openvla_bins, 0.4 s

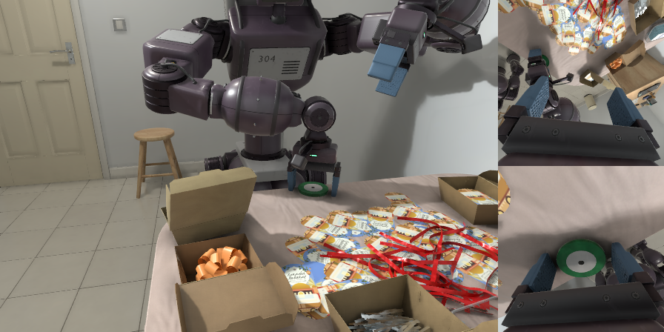R 152 48 770, 1 93 36, -94 -11 31, 89. L 237 -149 563, -36 92 15, -47 -4 -88, 94. Camera 332, -2 -94 -35

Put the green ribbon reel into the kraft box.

128 128 129 128 128 128 178 128 128 128 128 128 128 255
